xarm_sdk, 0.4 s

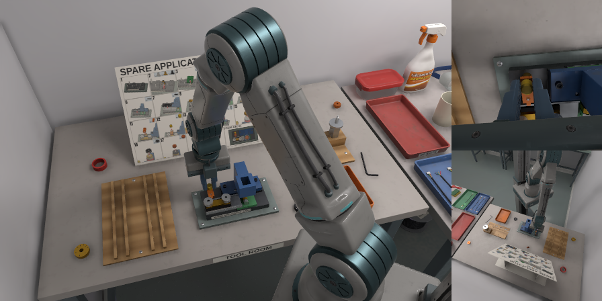R 442 -194 865, 0 0 -100, -77 -63 0, 15. Base. Camera 102 371 1677, 31 -62 -72, -90 -43 -2
arm.set_servo_cartesian([442.4, -194.0, 865.2, -180.0, -0.3, -50.8])
arm.set_gripper_position(112)
base.move(0.0, 0.0, 0.0)

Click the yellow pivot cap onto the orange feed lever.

arm.set_servo_cartesian([442.5, -194.1, 865.6, -180.2, -0.1, -50.7])
arm.set_gripper_position(0)
base.move(0.1, 0.0, 0.0)
